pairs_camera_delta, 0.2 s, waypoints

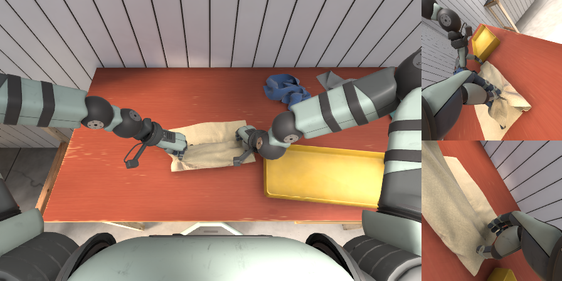R 108 16 692, -1 47 88, -28 -85 45, 43, tips 12 12 104, 18 67 106, 4 67 105, -11 67 102. L -101 45 632, 0 46 89, -100 7 -3, 0, tips 13 -41 104, 20 -46 107, 3 -40 106, -11 -38 102. Base. Head 0 62. Camera 1515, 0 -47 -88

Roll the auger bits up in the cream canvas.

R: position x=+0 y=+1 z=+1 rotation rx=+0.0 ry=+0.6 rz=+1.0 thumb thumb_x=+0 thumb_y=+0 thumb_z=+0 index index_x=+1 index_y=+0 index_z=+0 middle middle_x=+0 middle_y=+0 middle_z=+0 ring ring_x=+0 ring_y=+0 ring_z=+0 | L: position x=+0 y=+0 z=+0 thumb thumb_x=+6 thumb_y=-37 thumb_z=-26 index index_x=-5 index_y=+29 index_z=-16 middle middle_x=+2 middle_y=+14 middle_z=-9 ring ring_x=+0 ring_y=+1 ring_z=+0 | base forward=+0 left=+0 turn_left=+0.0 | head pan=+0.1 tilt=-0.1
